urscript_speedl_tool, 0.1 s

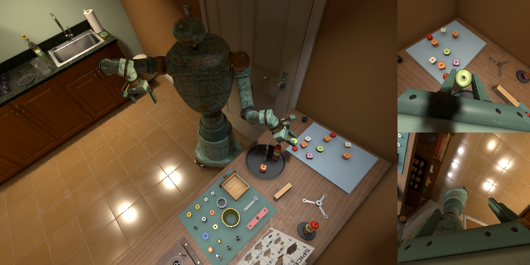R -424 700 756, 0 100 0, -99 0 16, 110. L 318 929 561, 66 71 -24, -34 0 -94, 36. Base. Camera 1980, -15 80 58, 98 19 0

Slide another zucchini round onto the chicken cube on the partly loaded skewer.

speedl(in_tool([0.000, 0.000, 0.000, 0.00, 0.00, 0.00]), a=5) # right
rq_move(0) # right
speedl(in_tool([-0.059, 0.173, -0.134, -0.20, 0.01, 0.15]), a=5) # left
rq_move(175) # left
set_base([0.000, 0.000, 0.00])
